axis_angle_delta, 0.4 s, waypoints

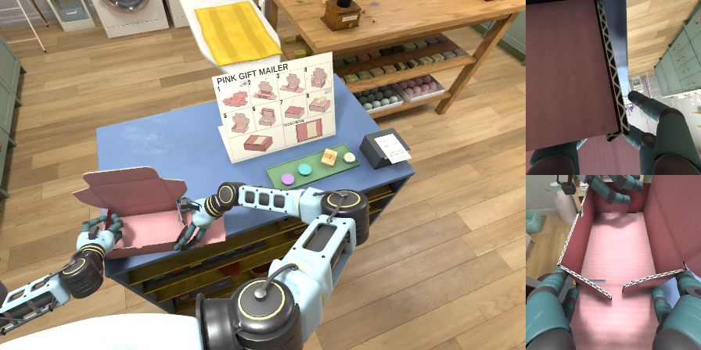R 422 -86 828, 6 75 -65, 100 -8 1, 112, tips 18 -66 130, 19 83 120, -19 63 132, -19 -59 133. L 475 120 860, 85 2 -52, 10 97 20, 26, tips 18 27 131, 19 -16 133, -19 -24 131, -19 1 125. Base. Camera 26 -212 1627, 53 -17 -83, -27 -96 2

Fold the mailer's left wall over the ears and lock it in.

right position: -0.1 0.0 -0.5; rotation: -0.33 0.57 0.75 0.4; thumb: 0.0 0.2 0.1; index: 0.0 -0.5 0.3; middle: 0.0 0.1 0.0; ring: 0.0 -0.5 -0.1
left position: 0.2 -0.1 -1.3; rotation: 0.53 0.82 -0.21 1.4; gripper: 0.9; thumb: 0.0 -0.1 0.0; index: 0.0 1.1 -0.3; middle: 0.0 0.0 0.0; ring: 0.0 -0.7 -0.1
base: 0.0 0.0 0.0
